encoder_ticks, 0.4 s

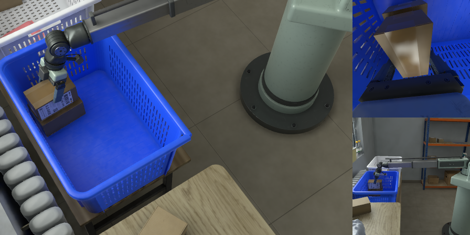R joints -35 85 257 255 5 -66 -15, 922 634 703, 22 25 -94, -76 65 0, 86. Camera 352 1481 2202, 7 -48 -87, -98 -19 3
1649,3013,257,255,2106,1295,1873,86

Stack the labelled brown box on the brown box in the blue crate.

1648,3009,258,256,2102,1299,1874,83
